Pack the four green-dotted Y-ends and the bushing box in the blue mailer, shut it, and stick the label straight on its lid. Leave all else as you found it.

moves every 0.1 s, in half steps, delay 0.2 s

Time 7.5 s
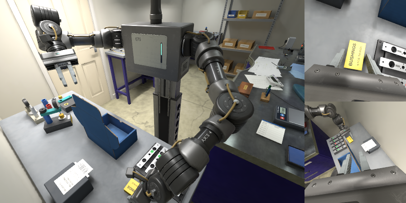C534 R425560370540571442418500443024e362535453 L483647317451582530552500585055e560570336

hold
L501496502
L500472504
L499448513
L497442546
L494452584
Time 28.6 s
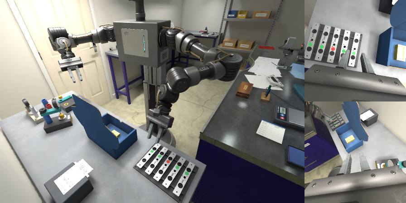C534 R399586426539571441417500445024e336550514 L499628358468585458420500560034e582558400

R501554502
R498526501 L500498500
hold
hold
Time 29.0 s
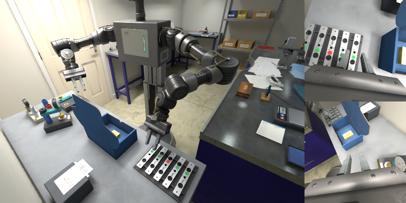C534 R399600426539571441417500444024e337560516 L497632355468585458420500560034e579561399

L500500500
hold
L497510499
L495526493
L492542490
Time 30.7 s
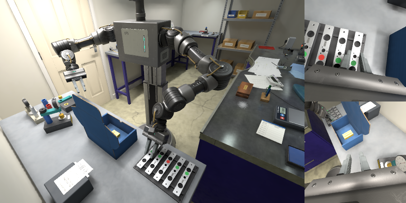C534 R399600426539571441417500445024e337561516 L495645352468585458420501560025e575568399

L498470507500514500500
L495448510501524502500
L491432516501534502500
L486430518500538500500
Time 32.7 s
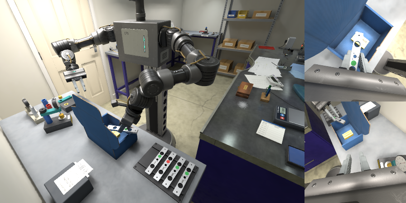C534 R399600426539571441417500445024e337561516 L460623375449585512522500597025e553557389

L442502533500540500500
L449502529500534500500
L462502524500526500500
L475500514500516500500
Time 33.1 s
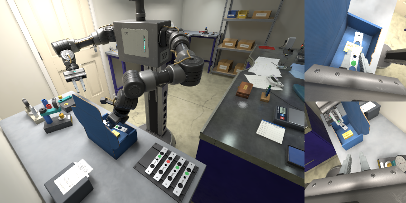C534 R399600426539571441417500445024e337561516 L449623382454585525548500588025e537556387

L491500506500508500500
hold
hold
hold
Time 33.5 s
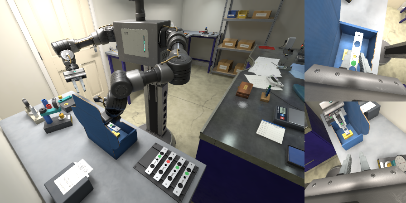C534 R399600426539571441417500445024e337561516 L443624385458585532560500580025e528555388

L501520502
L501544502
L501568502
R500500500 L499570498
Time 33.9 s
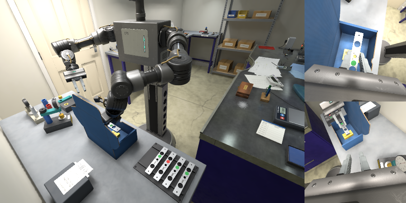C534 R399600426539571441417500445024e337561516 L443625385458585531560500580025e528555388

L500560500
L500540500
L500526500
L500520500498500501512
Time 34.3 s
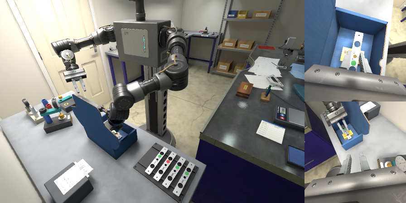C534 R399600426539571441417500445024e337561516 L443637385458585532560500580025e526562389

L500512500
L501506502500500500500
hold
L500494500
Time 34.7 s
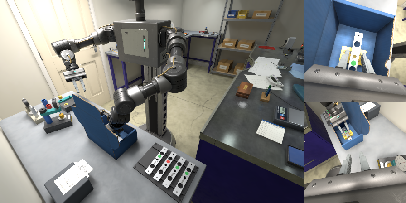C534 R399600426539571441417500445024e337561516 L443643385458585531560500580036e525565390

L504470499
L511440496
L523414489500494500500
L536404482500484500497
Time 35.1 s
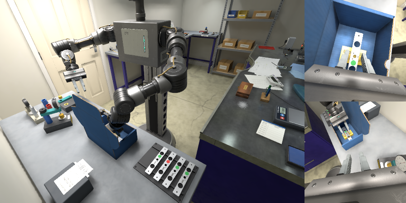C534 R399600426539571441417500445024e337561516 L443641385458585531560500580037e526564389

L550422474500474500500
L558450468501466502500
L561476465501460502500
L560490466501458502500
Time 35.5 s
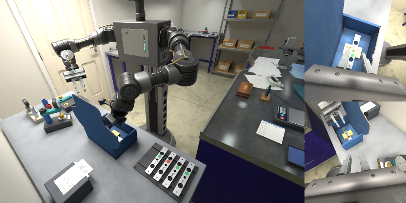C534 R399600426539571441417500445024e337561516 L450624381455585526551501586034e537555387

L558498468502458499500
L558498468500458500500
L558498468500458500500
L560498466500460500500
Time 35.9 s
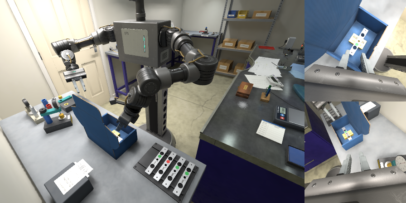C534 R399600426539571441417500445024e337561516 L460621375449585515528501596034e554556389

L560498466500460500500
L560500468500458500500
L558498468501458502500
L560498468501458502500e551490521
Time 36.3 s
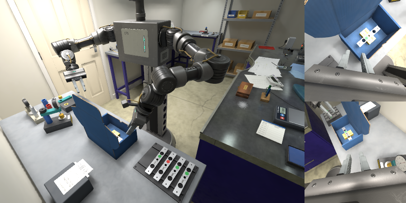C534 R399600426539571441417500445024e337561517 L472620369447585499500500600034e567557393

L560500468500460500500
L558502467500460500500
L557510469500460500500
L554514468500458500500
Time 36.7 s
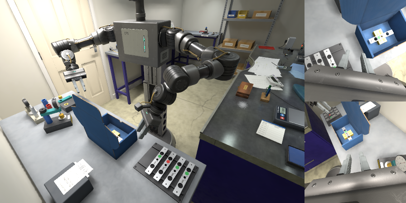C534 R399600426539571441417500445024e337561516 L486620361449584482467500594034e578555397

L550520469500458500500
L547526473500458500500
L544536474497460499500
L538540476497462499500
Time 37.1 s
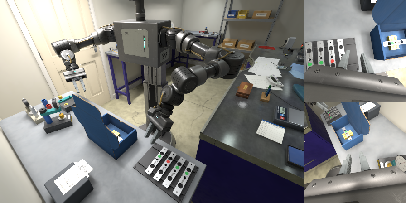C534 R399600426539571441417500445024e337561516 L497622355456584469441500581034e583556401

L529536480500468500500
L518528486500474500500
L510516492500486500500
hold
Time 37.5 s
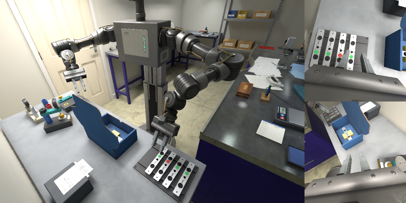C534 R399600426539571441417500445024e337561516 L505630350466584458422500563034e585559402

hold
hold
hold
L497518497
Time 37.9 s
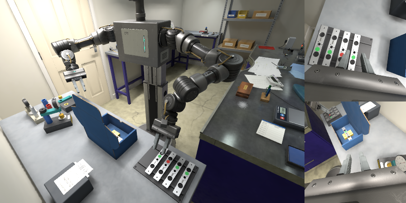C534 R399600426539571441417500445024e337561516 L506632349469584456418500558034e584560402

L493536492
L491548488
L491548488
L494542490
L494532491
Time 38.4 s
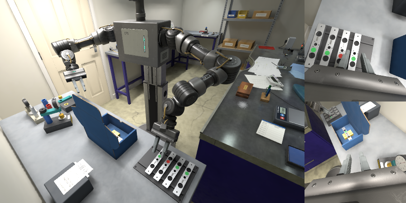C534 R399600426539571441417500445024e337561516 L505638347469584456418500558034e582563401

L496516495
hold
hold
L500498500500500500480
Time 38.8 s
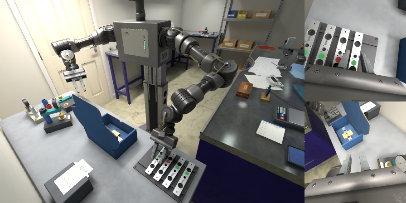C534 R399600426539571441417500445024e337561516 L504645346469584456418500558034e580566401

hold
hold
hold
L498496501500502500500
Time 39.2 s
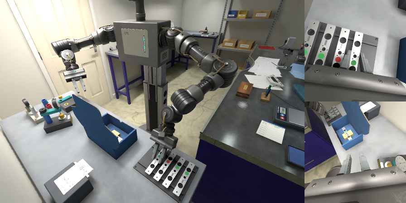C534 R399600426539571441417500445024e337561516 L504645346469584456418500558025e580566401

L498480505500510500500
L495458510500520500500
L490438517500530500500
L485430521500536500500
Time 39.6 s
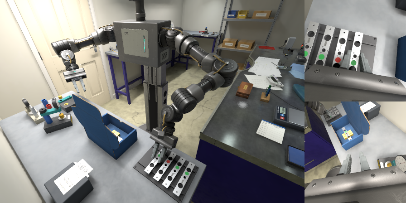C534 R399600426539571441417500445024e337561516 L504643346468584457420500560025e580566401

L477432524500540500500
L470442527500540500500
L462454530500542500500e492474490
L456464530500542500500
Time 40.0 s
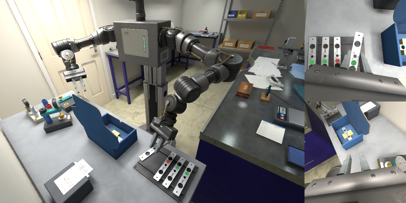C534 R399600426539571441417500445024e337561516 L500629350457584467439500579025e584559401

L449474533500542500500
L441484536502540499500
L436492538502540499500
L432496540500540500500
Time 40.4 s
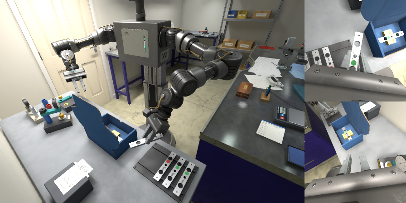C534 R399600426539571441417500445024e337561516 L491622357450584481465501594025e580556399

L433502542501540502500
L431502542501540502500
L431502542500540500500
L430502540500542500500
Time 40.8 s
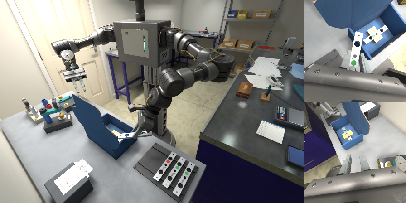C534 R399600426539571441417500445024e337561516 L477622365446584496492500600025e571556394

L432504540500540500500
L433504542500540500500
L433502542500540500500
L434502541500540500500
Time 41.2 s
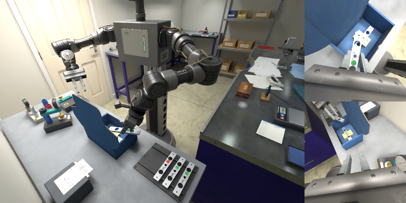C534 R399600426539571441417500445024e337561516 L465623372447584510517500598025e557557390

L434502539500540500500
L437500538498538501500
L448502531500532500500
L464502523500522500500
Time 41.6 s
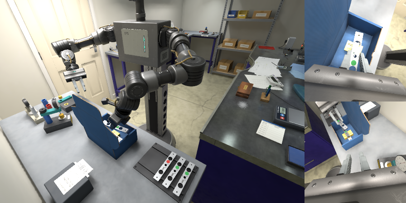C534 R399600426539571441417500445024e337561516 L449623381453584526548500588025e541556388

L481500512500512500500
hold
hold
L503498501500500500500
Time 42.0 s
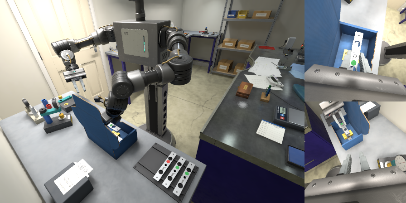C534 R399600426539571441417500445024e337561516 L443624385457584532559500580025e529555387

hold
L498510501
L500530500
L500550500
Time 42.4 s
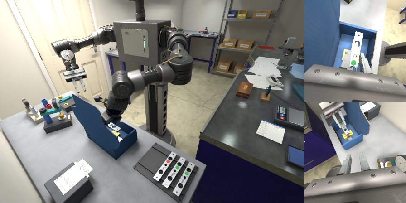C534 R399600426539571441417500445024e337561516 L443624385457584532559500580025e529555387

L502560499
L500556500
L500542500
L500528500
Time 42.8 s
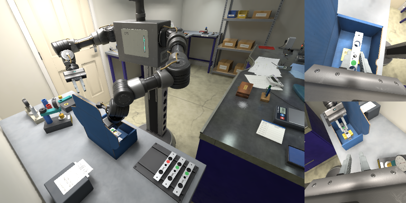C534 R399600426539571441417500445024e337561516 L443634385457584532559500580025e528559388

L500520500
L501514502500500500512
hold
L502502499
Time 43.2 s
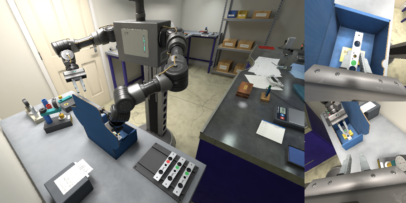C534 R399600426539571441417500445024e337561516 L443640385457584532559500580025e526563389

hold
hold
hold
L502486499
L507460497
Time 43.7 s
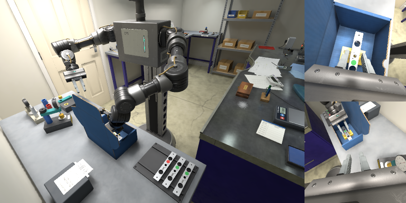C534 R399600426539571441417500445024e337561516 L443640385457584532559500580037e526564389

L518430491500498500497
L534412482500492500500
L553418471500480500500
L570444460501470502500
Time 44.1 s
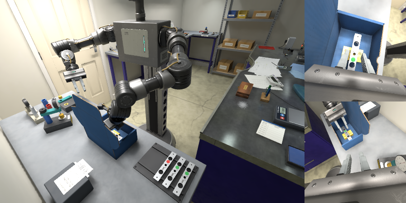C534 R399600426539571441417500445024e337561516 L444633384457584532559500581037e529560388

L580472453501462502500
L582490451501460502500
L580496451500460500500
L576498453500460500500
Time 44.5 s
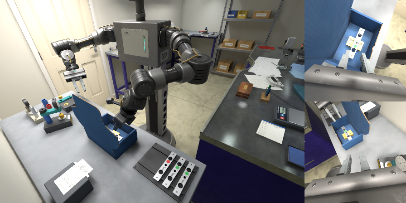C534 R399600426539571441417500445024e337561516 L459621375450584521539501592034e547555388

L578498452500460500500
L580498451501460502500
L580500453500460500500
L582498451500460500500
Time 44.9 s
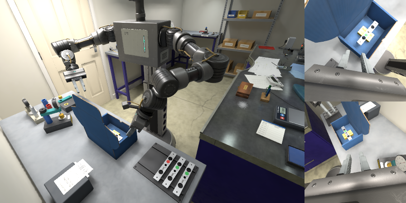C534 R399600426539571441417500445024e337561516 L475620366446584506512501599034e564555392

L580498451500460500500e563488529
L580498451500460500500
L580498453498460501500
L582500453499460503500
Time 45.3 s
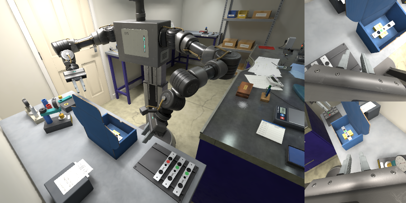C534 R399600426539571441417500445024e337561516 L492620356446584491484500599034e578554397

L579504454501460502500
L573508456500460500500
L566516459500460500500
L558524462498458501500
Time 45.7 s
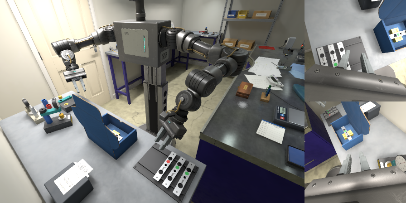C534 R399600426539571441417500445024e337561516 L508620346450583476457500590034e588553403

L551534465500460500500
L544540470500460500500
L535540475500464500500
L525534482498472501500
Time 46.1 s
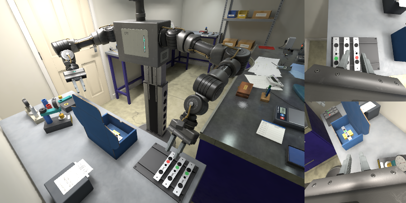C534 R399600426539571441417500445024e337561516 L520626339458583463433500574034e592554406

L515524490498482501500
hold
hold
hold
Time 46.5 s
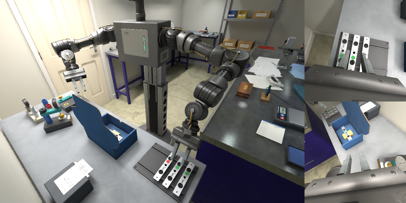C534 R399600426539571441417500445024e337561516 L524632335465583456421500561034e592557407

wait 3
L496518495
L494536491
L492548490
L491546488
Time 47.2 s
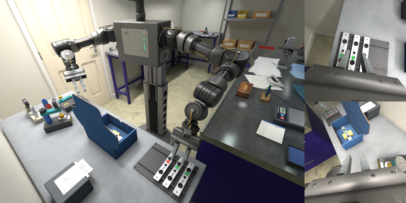C534 R399600426539571441417500445024e337561516 L524633335465582455421500561034e592558407

L491540488
L493532492501500497500
L496516495
hold
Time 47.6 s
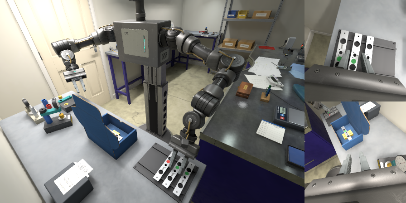C534 R399600426539571441417500445024e337561516 L522642333465583456421500561034e588562405

L500500500
L500500500498500501480
hold
hold
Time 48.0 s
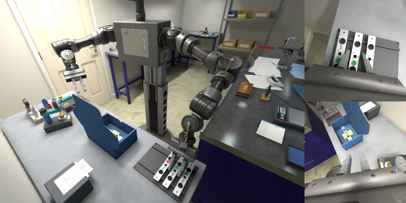C534 R399600426539571441417500445024e337561516 L522644332466583456421500561034e586563404

hold
L499496503
L495480509500510500500
L490458513500520500500
L484436519500530500500
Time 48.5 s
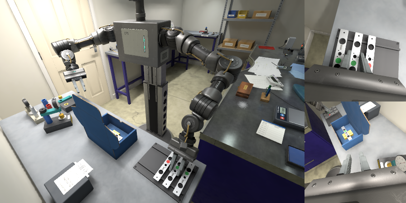C534 R399600426539571441417500445024e337561516 L522645332466583456421500561025e586564404

L476426527500536500500
L468428532501538502500
L460438535503540501500e497470493
L453452538502540499500e489476489
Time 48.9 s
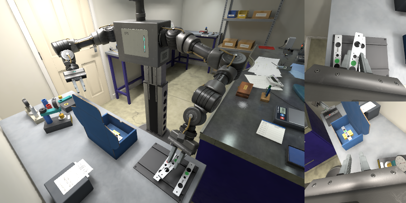C534 R399600426539571441417500445024e337561516 L519634336459583462434501575025e589558405

L441462542500540500500e480480482
L430476547500540500500e474494482
L423486550500540500500
L415496553500540500500
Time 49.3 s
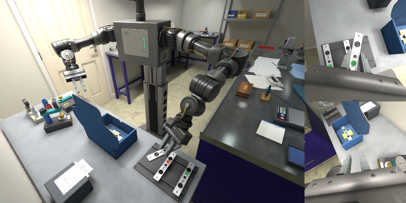C534 R399600426539571441417500445024e337561516 L509623343450583476457500590025e588554403

L412500554500540500500
L412502554500540500500
L412502554500540500500
L412504554502540499500
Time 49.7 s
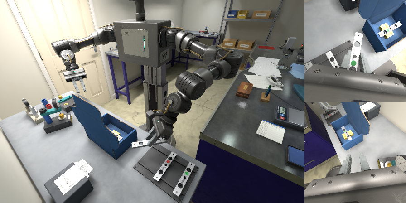C534 R399600426539571441417500445024e337561516 L493622354445583490484500599025e579554398

L412502556503540501500
L414502555500538500500
L414502553500538500500
L414502553500540500500
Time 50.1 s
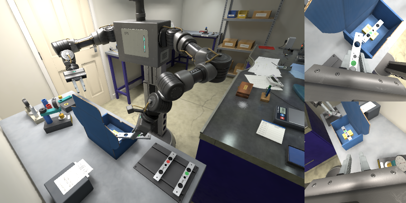C534 R399600426539571441417500445024e337561516 L475623365445583507512500599025e565556392

L416502555500540500500
L416502555500540500500
L421502550500536500500
L434502541500530500500
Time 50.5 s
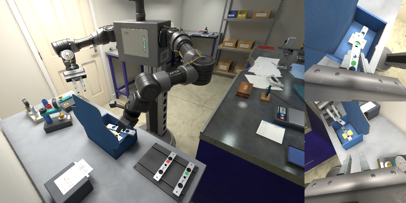C534 R399600426539571441417500445024e337561516 L458623376449583522539500592025e548556388

L452500532500522500500
L476500516501512502500
L494500507
hold
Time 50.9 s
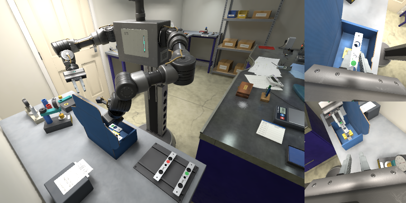C534 R399600426539571441417500445024e337561516 L445624384454583532557499582025e531555387

hold
hold
L500526500
L500552500
